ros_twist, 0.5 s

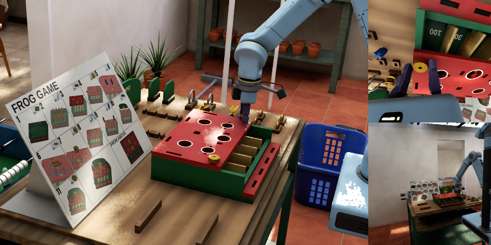R 461 69 112, 0 0 -100, -39 92 0, 36. Camera 147 1438 730, 31 -85 -42, -93 -36 5

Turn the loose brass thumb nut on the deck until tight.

twist: {linear: {x: -0.018, y: -0.027, z: 0.000}, angular: {x: -0.02, y: 0.00, z: 2.03}}
gripper: {position: 0.036}
